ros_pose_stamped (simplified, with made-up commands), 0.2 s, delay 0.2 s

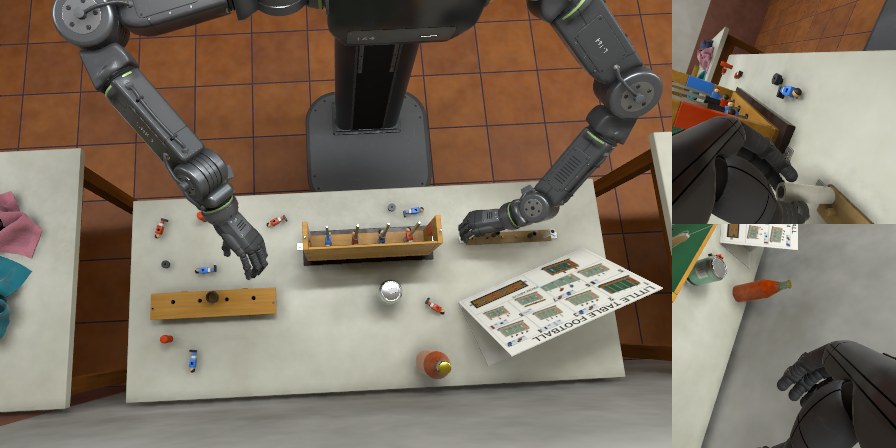R 503 -319 988, 50 -28 -82, 50 87 0, 51, tips 12 8 104, 18 71 105, 3 71 105, -10 71 103, -23 73 92. L 418 216 696, 33 -10 -94, 26 97 -1, 16, tips 13 -25 105, 18 -54 106, 3 -53 106, -10 -55 102, -23 -55 91. Base. Camera 649 -140 1946, -21 1 -98, 5 100 0
right_pose: {position: {x: 0.5028, y: -0.3189, z: 0.9875}, orientation: {x: 0.248, y: 0.922, z: -0.075, w: 0.289}}
right_gripper: {position: 0.0505}
right_thumb: {thumb_x: 0.0125, thumb_y: 0.0077, thumb_z: 0.1044}
right_index: {index_x: 0.0182, index_y: 0.0707, index_z: 0.1050}
right_middle: {middle_x: 0.0028, middle_y: 0.0709, middle_z: 0.1051}
right_ring: {ring_x: -0.0101, ring_y: 0.0708, ring_z: 0.1026}
right_little: {little_x: -0.0230, little_y: 0.0731, little_z: 0.0917}
left_pose: {position: {x: 0.4177, y: 0.2156, z: 0.6962}, orientation: {x: 0.129, y: 0.977, z: -0.027, w: 0.170}}
left_gripper: {position: 0.0164}
left_thumb: {thumb_x: 0.0128, thumb_y: -0.0247, thumb_z: 0.1050}
left_index: {index_x: 0.0176, index_y: -0.0542, index_z: 0.1056}
left_middle: {middle_x: 0.0032, middle_y: -0.0533, middle_z: 0.1057}
left_ring: {ring_x: -0.0105, ring_y: -0.0550, ring_z: 0.1023}
left_little: {little_x: -0.0230, little_y: -0.0555, little_z: 0.0915}
base: {forward: 0.0000, left: 0.0000, turn_left: 0.000}

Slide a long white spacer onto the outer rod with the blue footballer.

right_pose: {position: {x: 0.5027, y: -0.3189, z: 0.9876}, orientation: {x: 0.248, y: 0.922, z: -0.075, w: 0.289}}
right_gripper: {position: 0.0508}
right_thumb: {thumb_x: 0.0128, thumb_y: 0.0073, thumb_z: 0.1040}
right_index: {index_x: 0.0182, index_y: 0.0708, index_z: 0.1050}
right_middle: {middle_x: 0.0029, middle_y: 0.0710, middle_z: 0.1050}
right_ring: {ring_x: -0.0101, ring_y: 0.0710, ring_z: 0.1026}
left_pose: {position: {x: 0.4184, y: 0.2155, z: 0.6946}, orientation: {x: 0.129, y: 0.976, z: -0.026, w: 0.171}}
left_gripper: {position: 0.0000}
left_thumb: {thumb_x: 0.0127, thumb_y: -0.0285, thumb_z: 0.1042}
left_index: {index_x: 0.0176, index_y: -0.0502, index_z: 0.1049}
left_middle: {middle_x: 0.0032, middle_y: -0.0436, middle_z: 0.1048}
left_ring: {ring_x: -0.0105, ring_y: -0.0469, ring_z: 0.1023}
left_little: {little_x: -0.0231, little_y: -0.0489, little_z: 0.0915}
base: {forward: 0.0001, left: 0.0000, turn_left: 0.000}
